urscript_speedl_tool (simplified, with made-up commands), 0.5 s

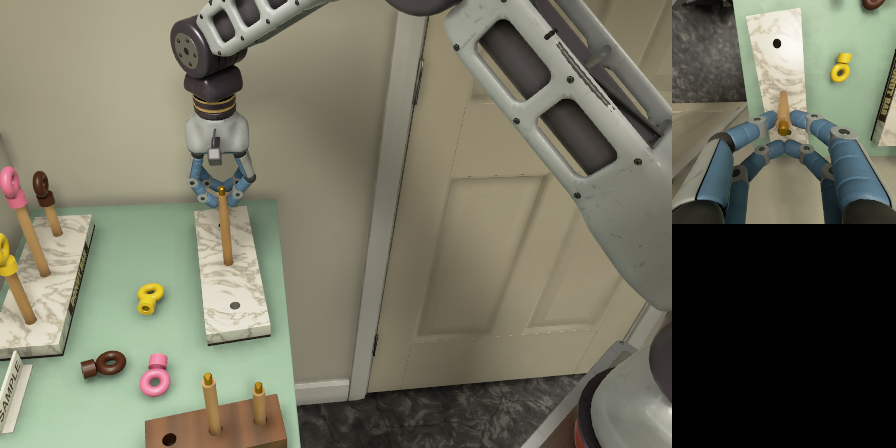R -149 586 739, 0 100 0, -99 0 -14, 11, tips 18 -13 146, 18 13 146, -18 6 143, -18 -6 143. Base. Camera 758, 4 66 75, 100 -6 0

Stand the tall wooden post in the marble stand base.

speedl(in_tool([0.000, 0.000, 0.000, 0.00, 0.00, 0.00]), a=5)
rq_move(201)
set_thumb([0.000, -0.035, 0.009])
set_index([0.000, 0.046, 0.014])
set_middle([0.000, 0.039, 0.013])
set_ring([0.000, -0.039, 0.013])
set_base([0.000, 0.000, 0.000])
